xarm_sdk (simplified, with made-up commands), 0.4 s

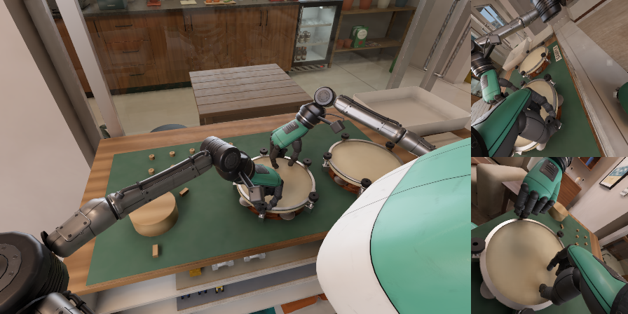R 634 -41 72, -1 -1 -100, -3 100 -1, 17, tips 15 23 124, 16 68 124, 7 44 74, -10 41 66, -22 39 59. L 487 63 81, -1 0 -100, -28 96 0, 0, tips 23 -35 123, 22 -55 124, 7 -45 63, -10 -43 56, -22 -42 51. Base. Camera 112 214 569, 75 -16 -64, -22 -98 -1
right.set_servo_cartesian([634.3, -41.1, 71.6, -179.6, -0.4, -178.4])
right.set_gripper_position(155)
right.move_thumb(15.4, 23.1, 124.0)
right.move_index(15.6, 67.6, 124.1)
right.move_middle(6.5, 43.5, 73.8)
right.move_ring(-9.7, 40.5, 65.8)
right.move_little(-21.5, 39.2, 59.4)
left.set_servo_cartesian([487.2, 63.0, 81.0, 179.9, -0.3, -163.9])
left.set_gripper_position(3)
left.move_thumb(22.5, -34.7, 122.8)
left.move_index(21.9, -55.0, 123.6)
left.move_middle(6.7, -45.1, 63.0)
left.move_ring(-9.9, -42.8, 55.6)
left.move_little(-21.6, -41.5, 50.6)
base.move(0.0, 0.0, 0.0)

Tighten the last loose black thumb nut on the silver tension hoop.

right.set_servo_cartesian([635.7, -42.4, 53.4, -179.3, -1.1, -178.3])
right.set_gripper_position(153)
right.move_thumb(14.9, 22.6, 124.9)
right.move_index(15.8, 66.3, 124.9)
right.move_middle(6.5, 43.8, 74.0)
right.move_ring(-9.7, 39.8, 65.8)
right.move_little(-21.2, 39.3, 59.3)
left.set_servo_cartesian([492.7, 62.3, 80.1, 180.0, -0.4, -164.0])
left.set_gripper_position(0)
left.move_thumb(18.9, -57.2, 114.5)
left.move_index(20.5, -35.0, 114.2)
left.move_middle(6.8, -44.3, 62.8)
left.move_ring(-10.2, -42.3, 56.0)
left.move_little(-21.2, -41.5, 50.7)
base.move(0.1, 0.0, 0.0)
